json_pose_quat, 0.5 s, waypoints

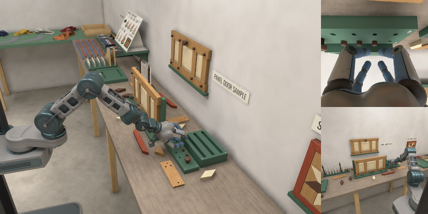R 828 -146 75, 81 8 -57, 33 74 58, 36, tips 0 -28 157, 27 0 158, 0 27 158, -27 0 157. Base. Camera 390 -1197 888, 26 84 -49, 96 -28 2
{"arm": {"position": [0.828, -0.146, 0.075], "rotation": [0.417, 0.299, 0.835, 0.197], "gripper": 0.036, "thumb": [0.000, -0.028, 0.157], "index": [0.027, 0.000, 0.158], "middle": [0.000, 0.027, 0.158], "ring": [-0.027, 0.000, 0.157]}, "base": [0.000, 0.000, 0.000]}

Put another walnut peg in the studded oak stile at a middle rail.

{"arm": {"position": [0.828, -0.145, 0.050], "rotation": [0.418, 0.304, 0.834, 0.195], "index": [0.028, 0.000, 0.157], "middle": [0.000, 0.027, 0.157]}}
